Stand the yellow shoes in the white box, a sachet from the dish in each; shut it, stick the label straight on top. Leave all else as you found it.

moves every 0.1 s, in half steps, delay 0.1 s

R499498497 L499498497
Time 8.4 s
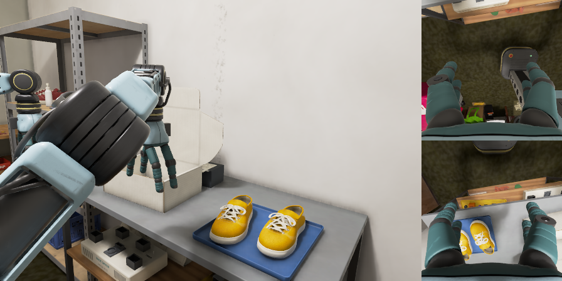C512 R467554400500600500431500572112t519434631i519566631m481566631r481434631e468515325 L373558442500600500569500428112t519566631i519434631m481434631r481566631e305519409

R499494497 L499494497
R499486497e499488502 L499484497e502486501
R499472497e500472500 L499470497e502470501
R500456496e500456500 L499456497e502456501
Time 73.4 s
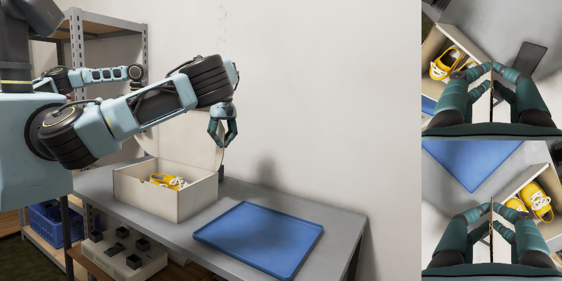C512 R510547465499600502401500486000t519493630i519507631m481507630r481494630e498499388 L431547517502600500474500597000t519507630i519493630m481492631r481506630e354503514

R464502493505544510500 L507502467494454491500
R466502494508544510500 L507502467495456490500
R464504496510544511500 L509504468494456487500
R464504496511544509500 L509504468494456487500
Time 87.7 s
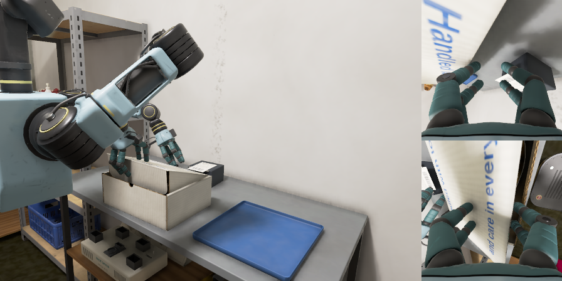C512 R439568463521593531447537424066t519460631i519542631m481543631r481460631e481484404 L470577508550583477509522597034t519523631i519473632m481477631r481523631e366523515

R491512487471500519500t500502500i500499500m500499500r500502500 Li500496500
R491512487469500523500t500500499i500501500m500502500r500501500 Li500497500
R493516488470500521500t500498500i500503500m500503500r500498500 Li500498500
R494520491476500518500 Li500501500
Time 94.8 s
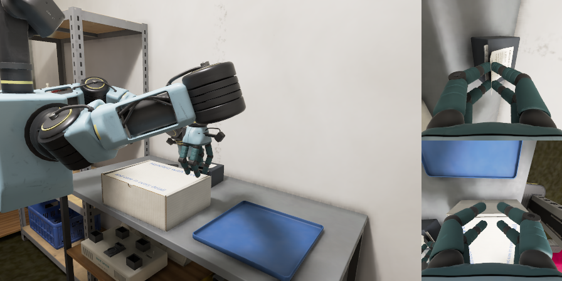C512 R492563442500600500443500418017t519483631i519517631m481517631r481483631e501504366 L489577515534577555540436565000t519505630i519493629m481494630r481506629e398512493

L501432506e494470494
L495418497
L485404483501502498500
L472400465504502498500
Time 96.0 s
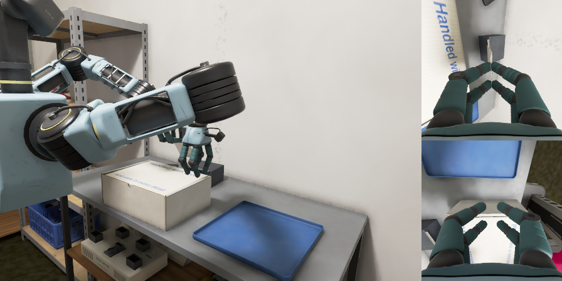C512 R492563442500600500443500418017t519483631i519517631m481517631r481483631e501504366 L469549488540570559539429558000t519505630i519493629m481494630r481506629e384487491

L427514403505502496500e500476474
L435514416504502498500e507482474
L450512437e509488479
L466510457
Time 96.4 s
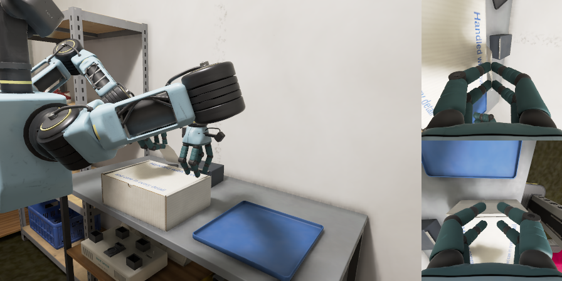C512 R492563442500600500443500418017t519483631i519517631m481517631r481483631e501504366 L458551472543567561538426555000t519505630i519493629m481494630r481506629e383482487

L480508475
L490504489500500500500
hold
Lt500490495i500510496r500489495
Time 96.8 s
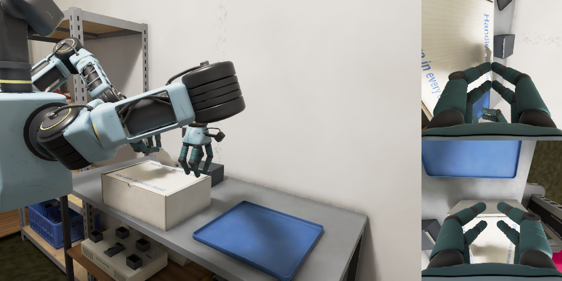C512 R492563442500600500443500418017t519483631i519517631m481517631r481483631e501503366 L455553468543567561538426555000t519505630i519493629m481494630r481506629e385481485

hold
hold
R490500508 L497500501
R484502518 L496504500501500503500
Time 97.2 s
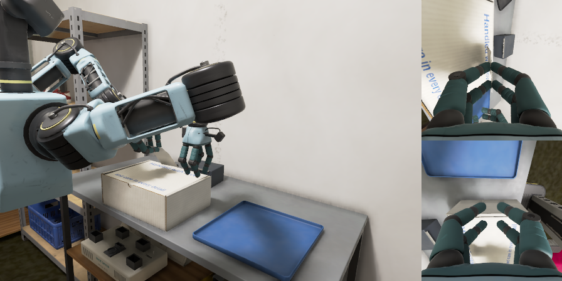C512 R492563442500600500443500418017t519483631i519517631m481517631r481483631e501503366 L455553468543567561538426555000t519504630i519493630m481495630r481506630e385481485

R471504538 L497510498
R459506557501500498500 L495516497502502504500
R446508572e488478581 L493524493
R440510582e483478593 L487532487
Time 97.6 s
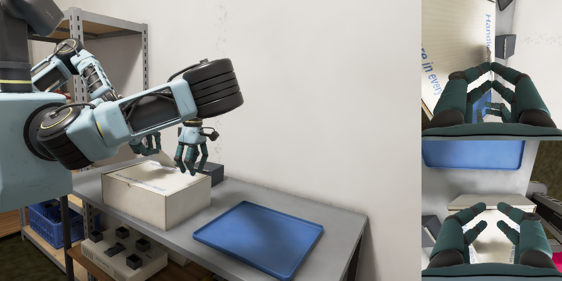C512 R487564449500600500443500418017t519483631i519517631m481517631r481483631e501502373 L455555468542567561540426554000t519504630i519492630m481495630r481506630e386482484

R435510586e477482599 L482540479502500501500
R434510588503500499500e474490600 L480544475
R430512586e469496596 L480546475
R429516580e468502591 L482548476
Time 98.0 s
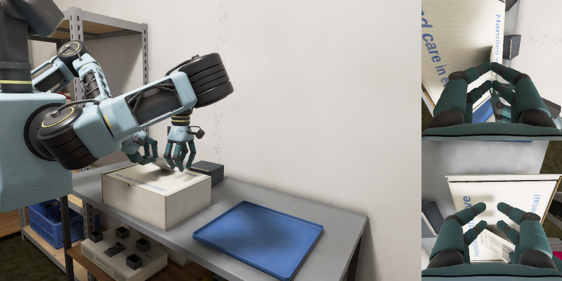C512 R475567466501600500443500418017t519483631i519517631m481517631r481483631e496498394 L452563464541567562541426553000t519504630i519492630m481495630r481506630e391484481

R428524568503500499500e467506581 L484550480
R430528553e470508569 L488548485
R443532532e477510550 L490538489
R456530517e486510534 L493528493
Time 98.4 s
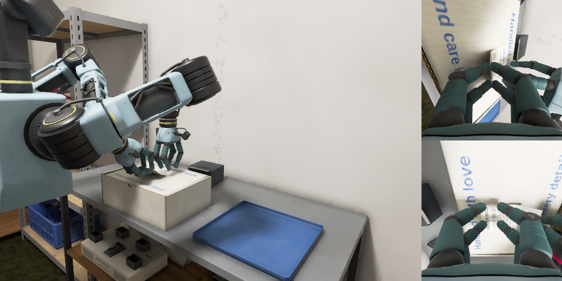C512 R465571475501600500443501418017t519483631i519517631m481517631r481483631e492499404 L450570462541567562541426553000t519504630i519492630m481495630r481506630e394487479

R474528507e493510519
R484522502
R494514498
R497510498
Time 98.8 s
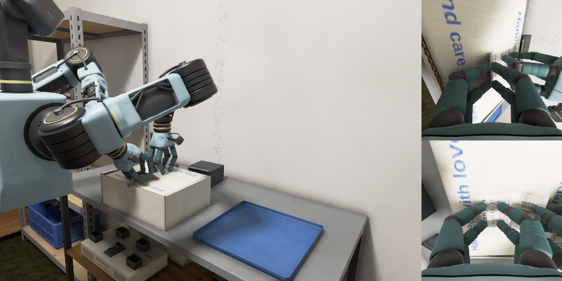C512 R461575477501600501443502418017t519483631i519517631m481517631r481484631e490500408 L450573461541567562541426553000t519504630i519492630m481494630r481506630e396489478

hold
Rr500498501 L498498499t500492496i500508497m500509496r500491496
Rt500499501i500501500 Lt500497499i500503499m500503499r500497499
Lt500501500i500499500m500499500r500501500
Lt500503500i500497500m500497500r500503500
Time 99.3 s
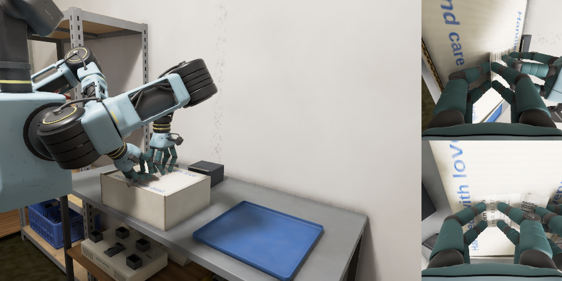C512 R461575477501600502443502418017t519484631i519517631m481517631r481484631e490500408 L449573461541567562541426553000t519505630i519492630m481494630r481507630e396489478

Rr500497501 Lt500505500i500495500m500495500r500505500
Lt500515500i500485500m500486500r500514500
Rt500498501 Li500483500r500512500
Lt500510501i500484500r500509501
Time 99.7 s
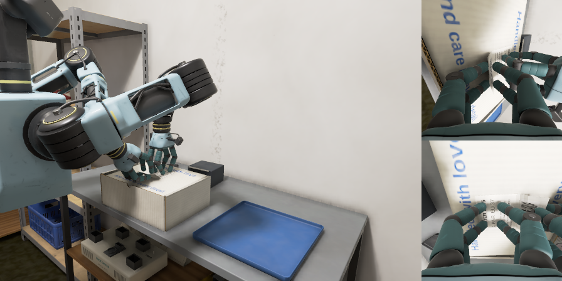C512 R461575477501600502443502418017t519484631i519517631m481517631r481484631e490500408 L450573461541567562541426553008t519511630i519486630m481488631r481512630e396489478

Rr500496501 Li500489500
Li500490501m500497501
hold
L493498496
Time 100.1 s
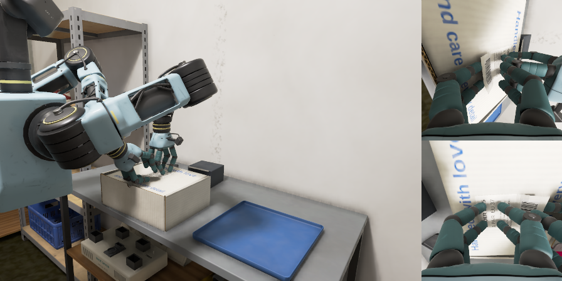C512 R461575477501600502443502418017t519484631i519517631m481517631r481484631e490500408 L450573461542567562541426553027t519521631i519477630m481479630r481521631e396489478

Rt499497501r500496502 L493496493i500491501m500497501
L490490489i500491501
Rr500495502 L486484484
L484478480m500499500
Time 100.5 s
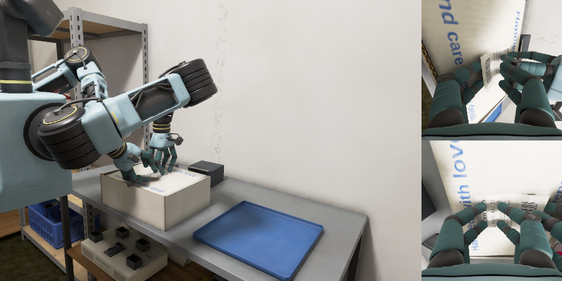C512 R461575477501600502443502418017t518484631i519517631m481517631r481484631e490500408 L449572461542567562541425553030t519521631i519475631m481478631r481521631e396488478

Ri500499500r500494502 L481472481497496501500i500501501m500501500
Rt500497502r500494502 L470458488492488502500i500508500m500502500
L453444499483476504500i500509500
R500504500 L430442524477464506500i500507500
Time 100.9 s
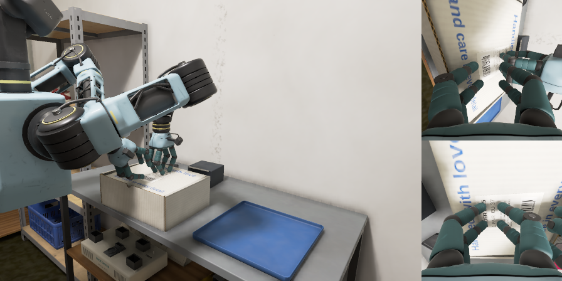C512 R461575477501600502443502418017t518483631i519517631m481517631r481484631e490500408 L446567457540568562540427555033t519521631i519472632m481477632r481521631e394486478

R498500499t500496501r500494502 L413448551471456508500t500506500i500498500m500495500r500506500e417482573
R496492495 L402458570471450508500t500518500i500484500m500482500r500518500e402488582
R491484487r500495501 L401466579473448509500t500521500i500480500m500479500r500521500e395496578
R481482471t500499500 L413474568480454509500
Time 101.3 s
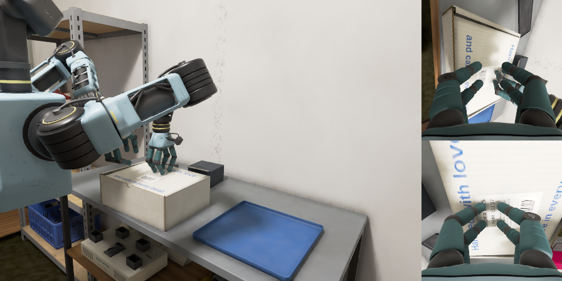C512 R460574476501600502443502418019t518481632i519517631m481517631r481481632e490500408 L433558464524578558527438573038t519527631i519473632m481473632r481526631e381483490

R469486456t500502499r500502499 L431480551486464507500m500491499
R466496449r500504499 L457488530491476506500
R468506453t500502499 L480494513
R478516467r500503499 L492498505
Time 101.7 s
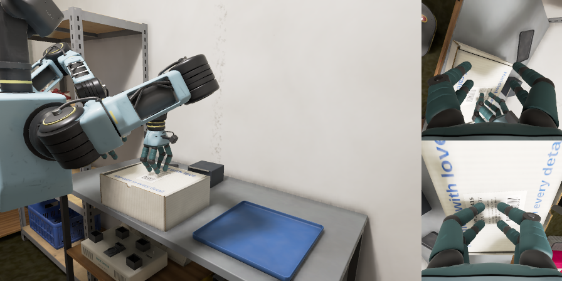C512 R456572471501600502443502418019t518482631i519517631m481517631r481480632e491498405 L420555474508585553512447584069t519543631i519458632m481458631r481542631e368484499

R489520481e501500498
R494518491
R498514496
hold
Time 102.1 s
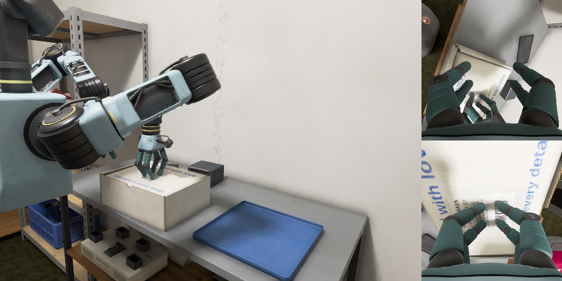C512 R454575467501600501443502418018t518483631i519517631m481517631r481483631e491498404 L419555474506585552511447584069t519543631i519457631m481457631r481542631e367484499

hold
hold
R498504499i500501500
R499492497t501501501
R503474495
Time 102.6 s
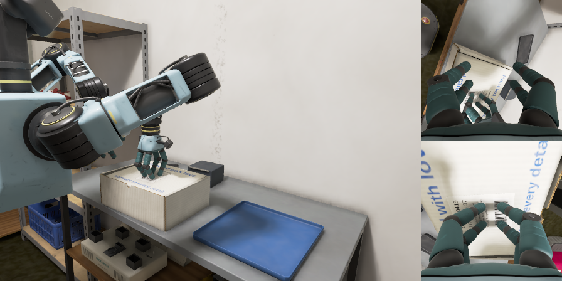C512 R454575467501600502443502418018t518483631i519517631m481517631r481483631e491498404 L419555474506585552510447584069t519543631i519457631m481457631r481542631e367484499

R520448484
R540432471t500494500i500506500m500506500r500494500
R569436452t499482499i500517500m500518500r500482500e526488419
R592452438t499475499i500525500m500525500r500475500e531498404
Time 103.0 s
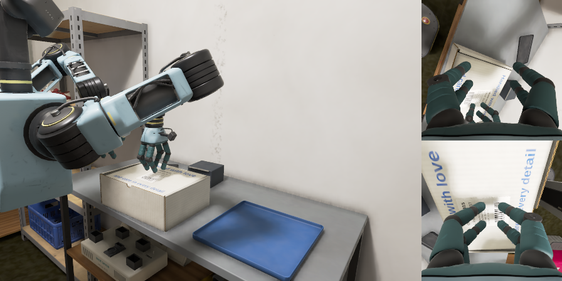C512 R458567464501600502443502418024t519480632i519520631m481520631r481480631e493496399 L419555475506585552510447584069t519543631i519457631m481457631r481542631e367484499

R609466430e533510393
R614474426t500489500e530522391
R614478426e524528396
R605480430e516530405
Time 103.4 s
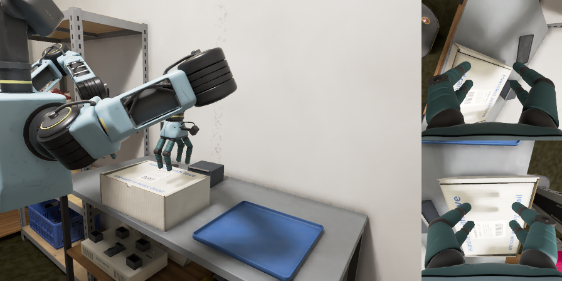C512 R476561452500600502443502418068t518458631i519542631m481541631r481458631e498497381 L419555474506585552511447584069t519543631i519457631m481457631r481542631e367484499

R585484443e509524427
R560490458e504518453
R534494477
hold
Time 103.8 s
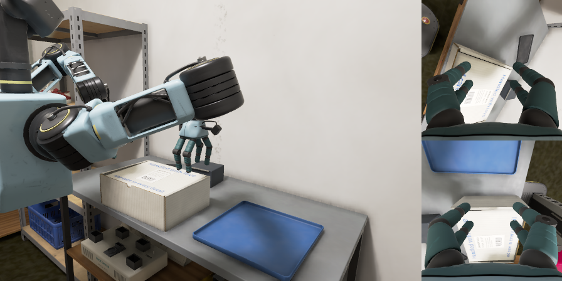C512 R491559443500600502443502418070t518457631i519543631m481542631r481457631e501502367 L419555474506585552511447584069t519543631i519457631m481457631r481542631e367484499

hold
hold
hold
hold
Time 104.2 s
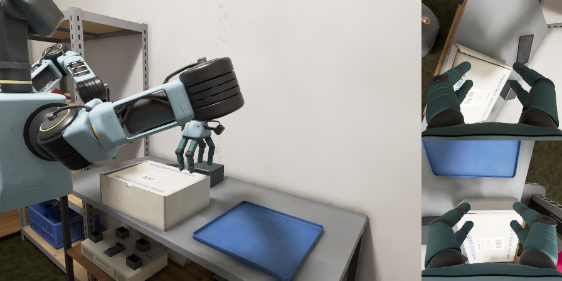C512 R492558442501600501443501418070t518457631i519543631m481542631r481457631e501502366 L419555474506585552511447584069t519543631i519457631m481457631r481542631e367484499

hold
R497498501
hold
hold
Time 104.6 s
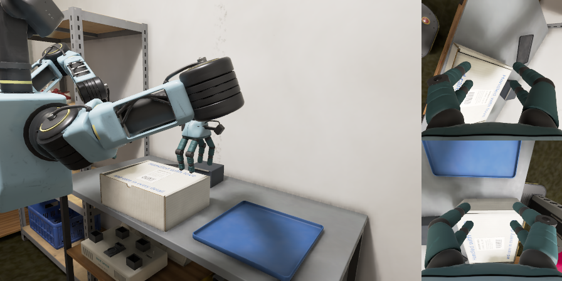C512 R492558442501600501443501418070t518457631i519543631m481542631r481457631e501502366 L419555474506585552511447584069t519543631i519457631m481457631r481542631e367484499

done
